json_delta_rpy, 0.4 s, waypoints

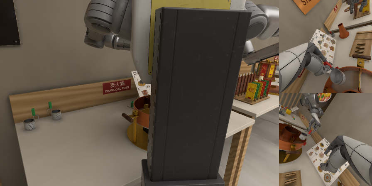R 546 -355 322, 12 41 -90, 24 87 43, 21, tips 14 25 134, 16 78 136, 7 47 80, -11 43 72. L 471 -62 296, 0 0 -100, -97 26 0, 0, tips 17 -39 134, 17 -63 135, 7 -49 68, -12 -46 60. Base. Camera -595 183 577, 94 -9 -34, -9 -100 3

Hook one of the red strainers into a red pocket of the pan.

{"right": {"grip": 0.20, "thumb": {"thumb_x": -0.1, "thumb_y": 0.7, "thumb_z": 0.1}, "index": {"index_x": 0.6, "index_y": -1.1, "index_z": -0.6}, "middle": {"middle_x": -0.1, "middle_y": 0.9, "middle_z": 0.0}, "ring": {"ring_x": 0.8, "ring_y": 0.0, "ring_z": -0.4}}, "left": {"position": {"x": 0.4, "y": 2.2, "z": -31.3}, "rotation": {"roll": -1.3, "pitch": 0.4, "yaw": 0.5}, "thumb": {"thumb_x": 4.7, "thumb_y": -36.8, "thumb_z": -18.8}, "index": {"index_x": 8.0, "index_y": 36.0, "index_z": -20.0}, "middle": {"middle_x": -0.1, "middle_y": 0.3, "middle_z": 0.6}, "ring": {"ring_x": 0.5, "ring_y": 0.2, "ring_z": 0.3}}, "base": {"forward": -0.2, "left": -0.1, "turn_left": 0.0}}
